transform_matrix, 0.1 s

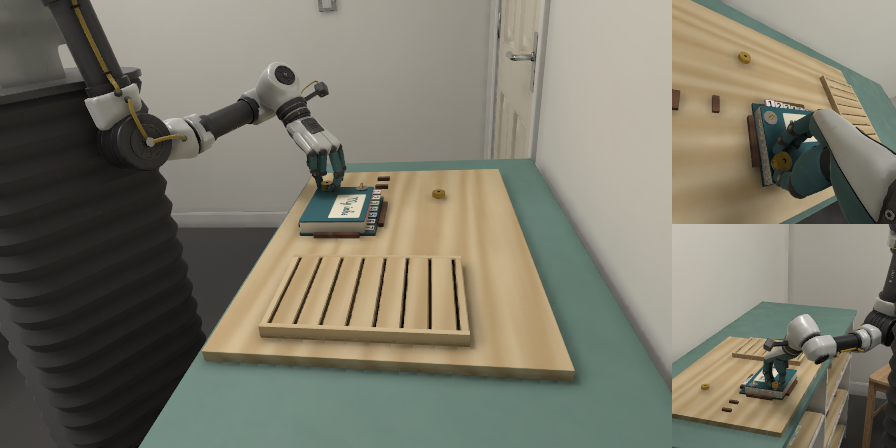R 349 -379 61, 1 -1 -100, -10 -100 1, 18, tips 9 29 124, 24 59 125, 6 65 126, -10 42 56, -22 42 51. Base. Camera -333 -1018 404, 67 61 -43, 64 -76 -9
matrix: 0.995 -0.096 0.006 0.349 -0.096 -0.995 -0.007 -0.379 0.007 0.007 -1.000 0.061; gripper: 0.018; thumb: 0.009 0.029 0.124; index: 0.024 0.059 0.125; middle: 0.006 0.065 0.126; ring: -0.010 0.042 0.056; little: -0.022 0.042 0.051
base: 0.000 0.000 0.000

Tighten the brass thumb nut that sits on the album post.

matrix: 0.996 -0.093 0.005 0.348 -0.093 -0.996 -0.005 -0.380 0.006 0.004 -1.000 0.061; gripper: 0.027; thumb: 0.010 0.024 0.124; index: 0.024 0.065 0.125; middle: 0.007 0.071 0.126; ring: -0.010 0.041 0.057; little: -0.021 0.042 0.051
